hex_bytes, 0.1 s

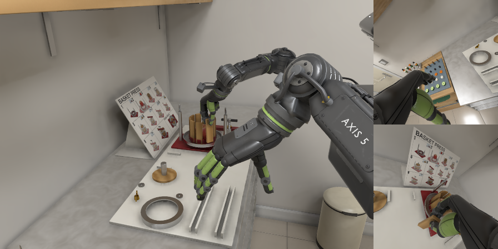R 71 432 1056, 1 100 0, -50 1 87, 5, tips 15 37 124, 24 57 125, 6 57 125, -10 42 56, -22 42 51. L 75 309 441, 0 100 1, 100 0 -9, 96, tips 15 12 123, 21 -106 124, 4 -106 125, -13 -107 122, -28 -104 102. Base. Camera 626, -1 39 92, 100 4 0

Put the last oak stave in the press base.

7829048157F480E87EFFF800800800800800800800800800800800800800800800800800800800800800000800800800800800800800800800800800800800800800800800800
